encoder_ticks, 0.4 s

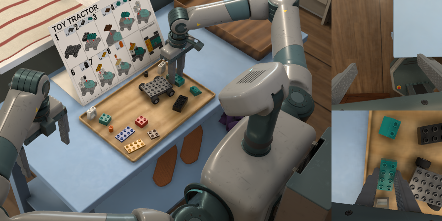R joints 101 62 -109 108 -88 79 -130, 560 -393 24, 0 0 -100, 10 100 0, 30. L joints 111 49 -87 113 -69 102 -113, 518 251 248, 0 0 -100, 0 -100 0, 128. Torso joints 580. Camera -217 749 1358, 39 -55 -74, -79 -61 3
3194,2752,805,3273,1043,2946,574,30,3313,2601,1061,3331,1258,3207,759,128,580

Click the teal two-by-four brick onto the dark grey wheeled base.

3211,2752,820,3276,1059,2972,780,1,3313,2601,1061,3331,1258,3207,759,128,580
